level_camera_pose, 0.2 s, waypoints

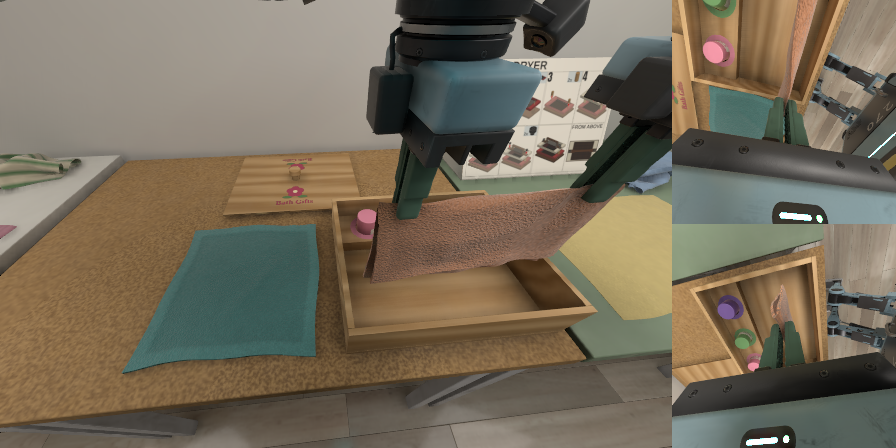R 280 143 200, 0 100 0, 10 0 -100, 5. L 71 145 174, 1 100 -1, 10 -1 -99, 4. Base. Head 0 45. Camera 374, 0 71 71, 100 0 0
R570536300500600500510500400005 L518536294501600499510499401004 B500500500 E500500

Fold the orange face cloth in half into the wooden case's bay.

R570536300500600500509500400005 L518536294501600499510499401000
